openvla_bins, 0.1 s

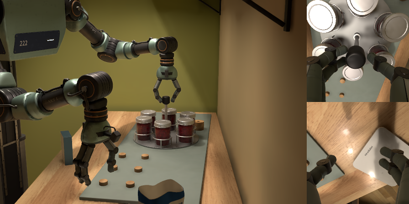R -146 188 1076, 0 97 23, -62 18 -76, 78, tips 0 -48 145, 12 47 147, -12 47 146. L 59 -14 1773, 0 97 23, 100 2 -9, 34, tips 0 25 145, 12 -26 146, -12 -26 146. Base. Camera 587, -1 -97 -23

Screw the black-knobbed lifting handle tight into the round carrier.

128 128 128 128 128 128 158 128 128 128 128 128 128 128 128 128 128 128 128 127 87 118 90 128 128 128 128 130 128 128 129 128 128 128 128
